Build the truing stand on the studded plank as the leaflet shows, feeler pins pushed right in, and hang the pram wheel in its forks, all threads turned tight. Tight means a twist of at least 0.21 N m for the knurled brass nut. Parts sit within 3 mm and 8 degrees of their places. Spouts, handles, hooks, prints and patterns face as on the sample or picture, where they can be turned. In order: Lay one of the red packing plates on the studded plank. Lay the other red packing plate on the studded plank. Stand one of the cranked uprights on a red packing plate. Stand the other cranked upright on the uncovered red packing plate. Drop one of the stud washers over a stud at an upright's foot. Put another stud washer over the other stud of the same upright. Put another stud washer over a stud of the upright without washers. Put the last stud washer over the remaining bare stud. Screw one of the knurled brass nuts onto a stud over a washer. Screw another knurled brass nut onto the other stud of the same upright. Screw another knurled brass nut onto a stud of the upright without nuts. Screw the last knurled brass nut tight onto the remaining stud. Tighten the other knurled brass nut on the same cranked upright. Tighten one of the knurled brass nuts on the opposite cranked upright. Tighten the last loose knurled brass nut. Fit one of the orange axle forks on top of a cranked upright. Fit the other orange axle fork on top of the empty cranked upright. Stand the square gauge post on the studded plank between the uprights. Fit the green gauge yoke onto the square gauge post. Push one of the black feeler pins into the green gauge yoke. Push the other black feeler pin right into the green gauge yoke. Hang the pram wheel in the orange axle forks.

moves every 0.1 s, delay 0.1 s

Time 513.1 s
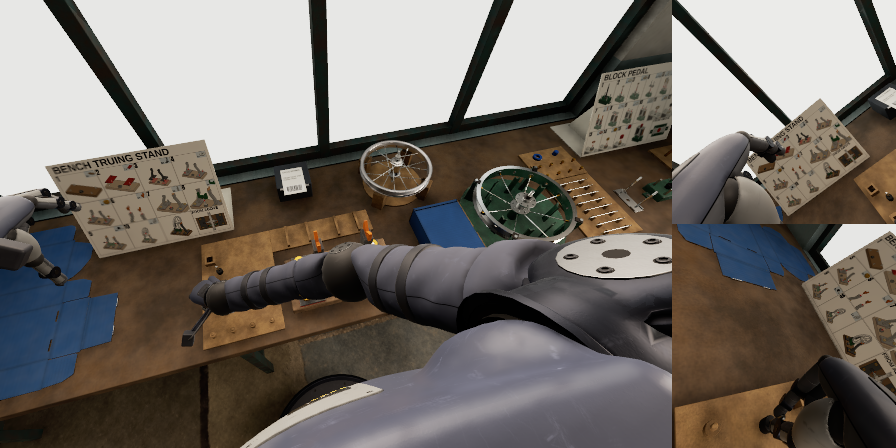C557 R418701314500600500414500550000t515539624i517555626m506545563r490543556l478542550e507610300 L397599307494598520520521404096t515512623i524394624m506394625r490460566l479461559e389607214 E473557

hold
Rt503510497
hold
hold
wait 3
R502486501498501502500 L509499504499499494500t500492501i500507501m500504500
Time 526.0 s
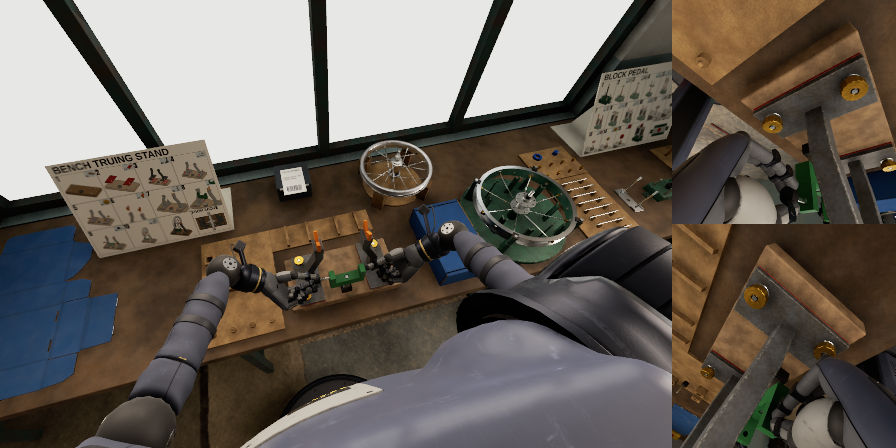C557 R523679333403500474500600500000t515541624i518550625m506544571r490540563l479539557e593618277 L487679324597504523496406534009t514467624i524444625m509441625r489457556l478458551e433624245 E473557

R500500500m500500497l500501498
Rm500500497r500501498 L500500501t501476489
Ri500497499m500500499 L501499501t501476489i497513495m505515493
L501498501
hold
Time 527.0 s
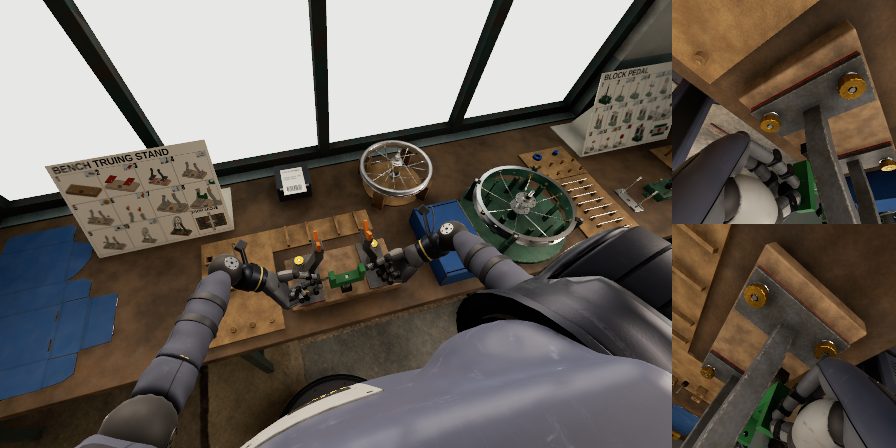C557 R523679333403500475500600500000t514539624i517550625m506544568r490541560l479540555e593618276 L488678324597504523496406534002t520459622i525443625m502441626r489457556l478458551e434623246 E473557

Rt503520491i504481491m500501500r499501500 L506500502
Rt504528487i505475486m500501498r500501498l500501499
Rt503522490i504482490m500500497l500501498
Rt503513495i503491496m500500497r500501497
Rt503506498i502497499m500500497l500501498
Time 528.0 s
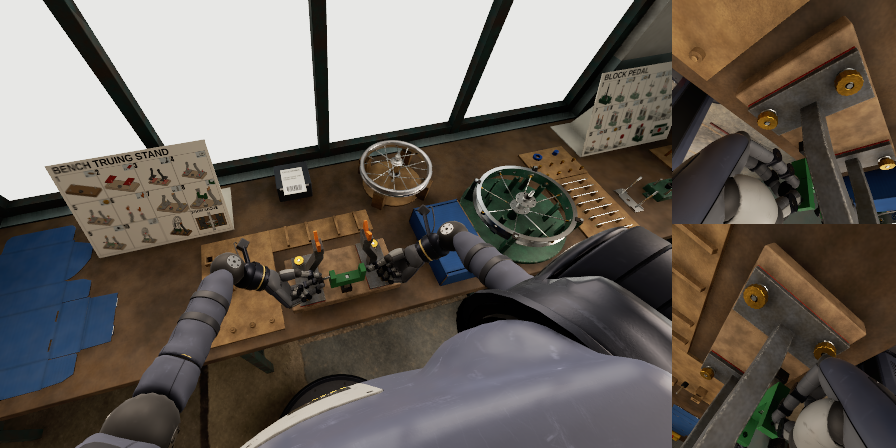C557 R523680333403500475500600500000t510543622i517548624m506545563r490543556l478542551e593618276 L490678325597505523496406534003t520459622i525443625m503440627r489457556l478458551e435623246 E473557

Rt509527487r499501499 L512499503m502514493
R498499499500500501500t510522489i505479487 L511499503t498487495
Rt509513495i502491495 L512501503e502497506
R498501500t508508498i501495498m500499501r500500501 L512501504
Rt507502501i500499500m500499502r500499502l501499501 Lm502513494
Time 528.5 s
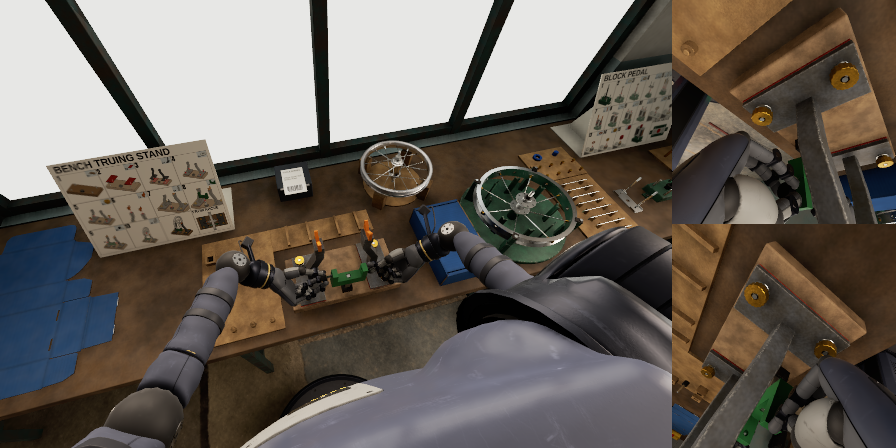C557 R524679333403500475500600500000t509553618i519536619m506546563r490543556l478542551e594618277 L493678326597505523496406534003t520461623i524445624m504441626r489457556l478458551e436623248 E473557

Rt507497503i499504502m500499503r500499503l501499502 Lt497485494i499505498
Rt506493504i498510504m500499504r500498504l501498503 L506499500i499503499
Rm500499506r500499504l500499504
Rt507493504i499509503m500499506r500499504l500499504 Lt498493498i500501500m500506498
R497500499500498501500t508498502i500501500 L503499501t500501500i500501500m499500500
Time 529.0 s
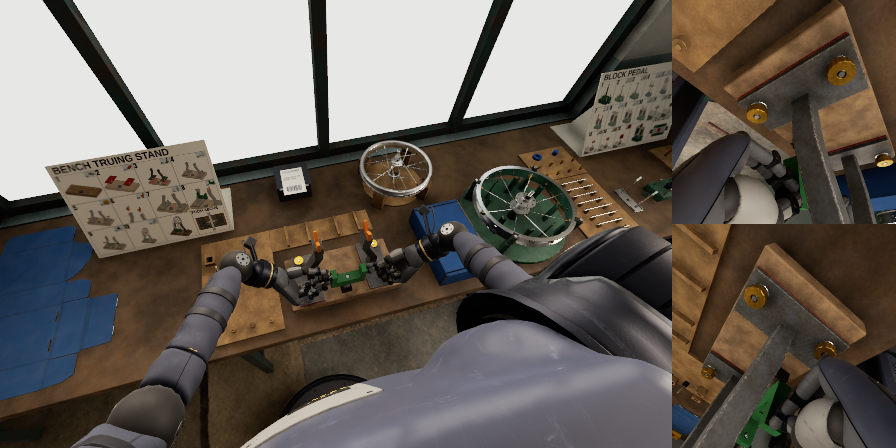C557 R523680333403500475500600500000t508551620i519540622m506544568r490541561l478540555e593618276 L494678326597505523496406534003t521462623i523447624m505441626r489457556l478458551e436622249 E473557

Rt507492504i498509503 L503500501500500500500t500502500i500499500m500499500e497499503
R498499500t507492504i498510504m500500502r500500502l501500501 Lt500503500i500497500m500498500
R500499500m500500503l501500502 L499499499t499504500i500495500m500496500
R503499500r500499502 L495498498t497509501i501489501m500492500r500502502l500501502
R505499501 L491499498t496508501i501487501m501493499r500501504l501503503e491499498
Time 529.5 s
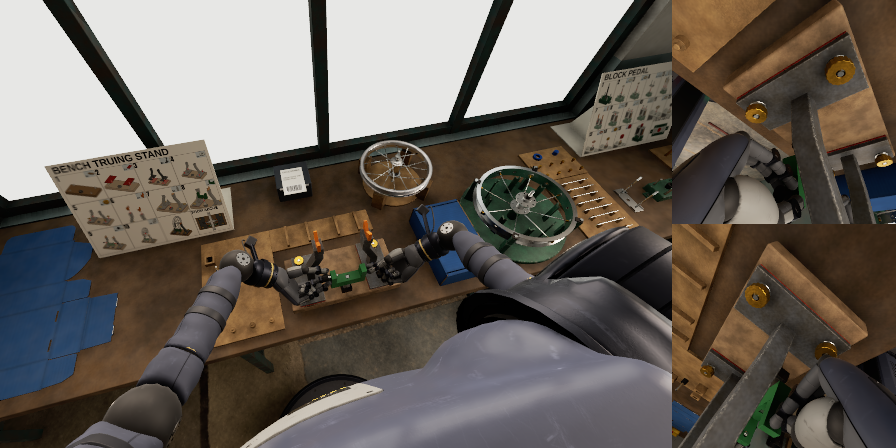C557 R524680333404499473499600500000t508549621i518541622m506543572r490541564l479539558e593618277 L494678326597505523496406534011t521466623i523443624m505436626r489457556l478458551e435622249 E473557

R506500502t509507498i501496498m500500499r500500499l500500499 L488500497t496506501i500490501m501496499r501503504l501502505
R504500502t509508497i501495497m500500497r500500497l500500497 L490499498i500496501m501500500r500501505l500501503
Rt508499501i499504502m500500497l501500497 Lt498501500m501501500r500500504l500500502
Rt506496502i499507503m500500497r500500497 Li500501500r500500504l500500502
Rm500500497r500501497l500501498 Lr500500502l501500502
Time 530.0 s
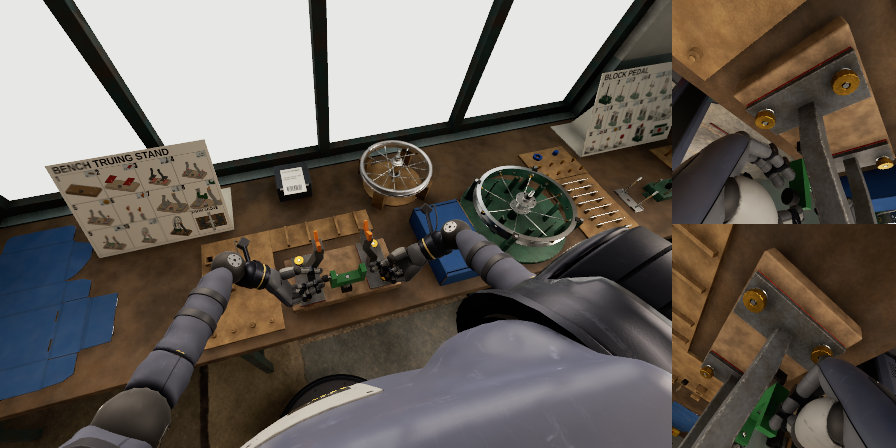C557 R526679334404499473499600500000t508550621i519540622m506544571r490540562l479540556e593618277 L490678325597505523496406534026t516473624i524432626m506432626r490459563l478461556e432622248 E473557

Rt506493503i500509503m500500499r500501499l500500499 L500500500r500500502
Rt506494502m500499502r500500502l500500502 Lr500500502l501500502
Rt505495502i500509503m500499503r500500504l500499503
Rm500500503l500499503
Ri500508503m500500503r500500502
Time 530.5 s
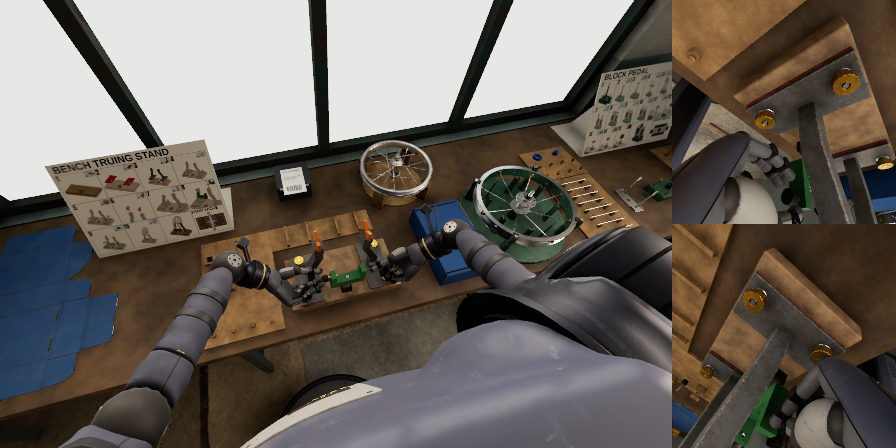C557 R526679334404499473499600500000t508547622i519542623m506543571r490540564l479539557e593618277 L489678325597505523496406534026t516473624i524433625m506432625r490460566l479461559e432622248 E473557

Rr500500502l500500501
Ri500508503
Rt504495502i501508503
Rl501500501
hold
Rt503496501i501505502
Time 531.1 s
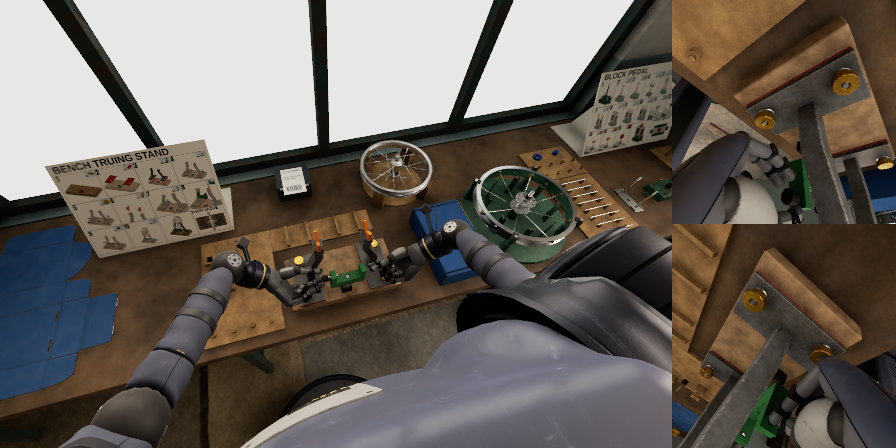C557 R525679334404499473499600500000t509546622i520546624m506543574r490540566l479539560e593618277 L489678325597505523496406534026t516473624i524433625m506432625r490460566l479461559e432622248 E473557

hold
Rt503497501i501503501
Rt503500500i501500500m500500499r500500498l500500499
Rt502502500m500500497r500500497l500500498 L500499499
Rr500500497l500500497 L500488499
Rt502501500m500500497r500500497 L500475500
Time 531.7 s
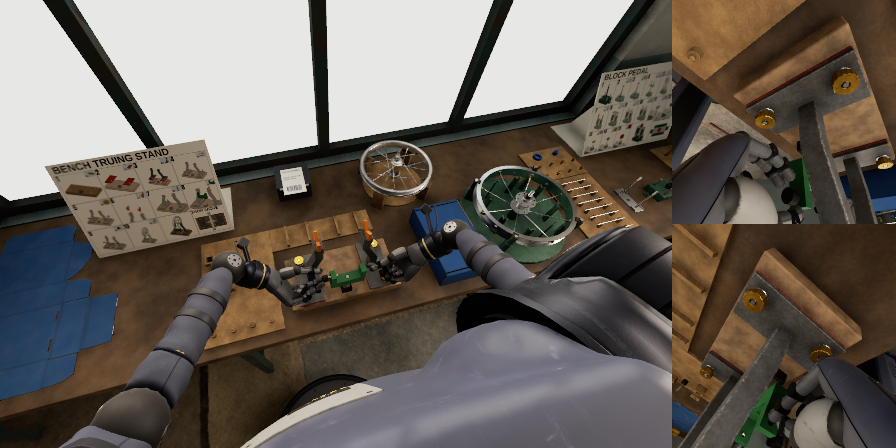C557 R525679334404499473499600500000t510546622i521548625m506543572r490541564l479539558e593618277 L489677325597505523496406534026t516473624i524433625m506432625r490460566l479461559e431622248 E473557

Rm500500497l500501498 L500461500
Rr500501498 L500452500m500501500
Rl500501499 L500455500
L500464500
L500479500
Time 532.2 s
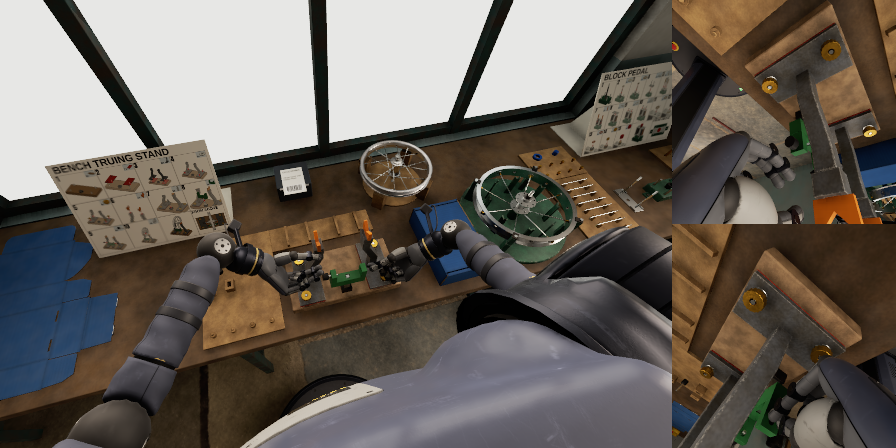C557 R526679334404499473499600500000t510546622i522548625m506543569r490541561l478540555e593618278 L490656325597505523497406534026t516473624i524433625m506433625r490460566l479461559e426622244 E473557

hold
hold
hold
hold
Lt499504501i499495501m500503498
Lt499515502i498483502m499515487
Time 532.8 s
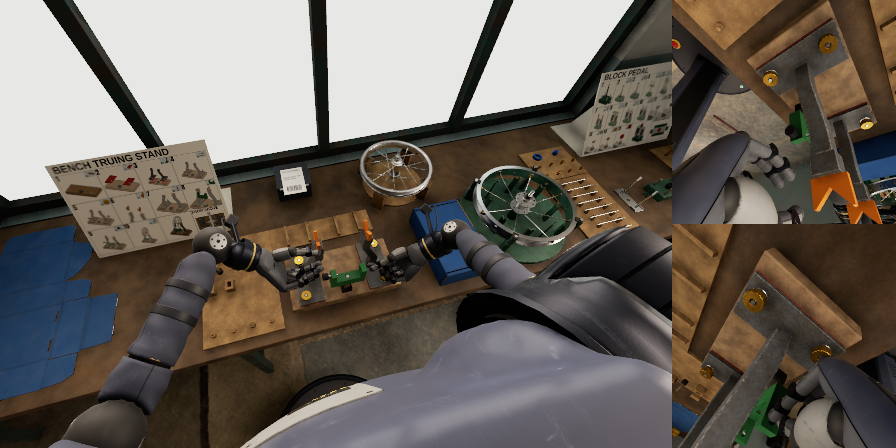C557 R525679334404499473499600500000t510546622i522548625m506543569r490541561l478540555e593618278 L490653325597505523496406534026t516473624i524433625m506433625r490460566l479461559e424622244 E473557

Lt499527501i495473501m499524469
Lt501529499i494473499m500517462
Lt500525497i494479496m501507469
Lt500514497m501502483
hold
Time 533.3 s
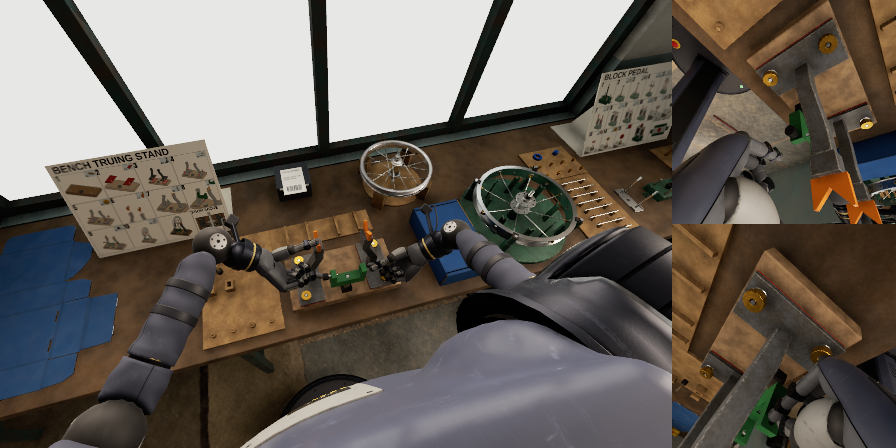C557 R525679334404499473499600500000t510546622i522548625m506543569r490541561l478540555e593618277 L490653325597505523496406534067t515509624i516398625m506456582r490460566l479461559e424622244 E473557

Lm500500495
Lm500499496
Ri499499500
hold
hold
